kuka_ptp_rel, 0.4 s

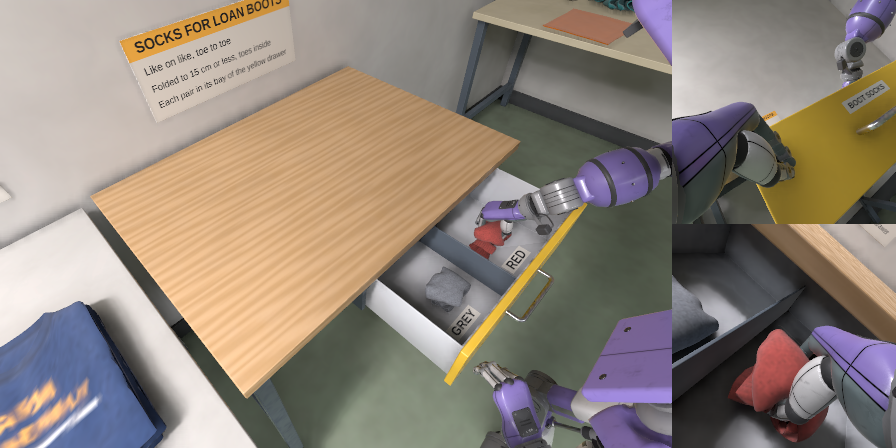R joints 53 71 -64 118 17 -42 61, 417 -262 695, 0 0 -100, 98 19 0, 15, tips 16 24 125, 21 55 126, 4 54 126, -13 49 123. L joints 53 47 -124 111 -99 -86 120, 229 69 721, 71 -41 -57, -49 29 -82, 0, tips 15 -41 124, 21 -51 126, 4 -50 125, -12 -51 122. Torso joints 373. Base. Camera 246 455 1477, 48 -45 -75, -70 -71 -3

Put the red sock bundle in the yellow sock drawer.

R: PTP_REL {A1 -2.92, A2 0.21, A3 -0.33, A4 -9.37, A5 -1.20, A6 10.31, A7 -0.76}
R: GRIP(0.3)
L: GRIP(0.1)
